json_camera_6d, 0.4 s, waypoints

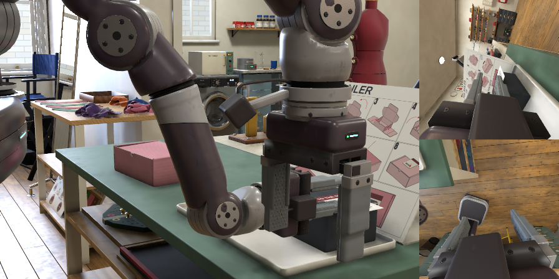R 104 95 555, 0 98 18, 58 14 -80, 94. L 203 87 860, 88 -8 48, -1 98 18, 30. Base. Camera 357, 0 -98 -18
{"right": {"position": [0.104, 0.095, 0.555], "rotation": [0.816, -0.105, 0.569, 0.578, 0.145, -0.803], "gripper": 0.094}, "left": {"position": [0.203, 0.087, 0.860], "rotation": [0.484, 0.160, -0.860, -0.012, 0.984, 0.177], "gripper": 0.030}, "base": [0.000, 0.000, 0.000]}

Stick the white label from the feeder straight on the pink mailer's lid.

{"right": {"position": [0.104, 0.095, 0.555], "rotation": [0.816, -0.104, 0.569, 0.578, 0.145, -0.803], "gripper": 0.094}, "left": {"position": [0.221, 0.120, 0.876], "rotation": [0.484, 0.161, -0.860, -0.013, 0.984, 0.177], "gripper": 0.030}, "base": [0.000, 0.000, 0.000]}
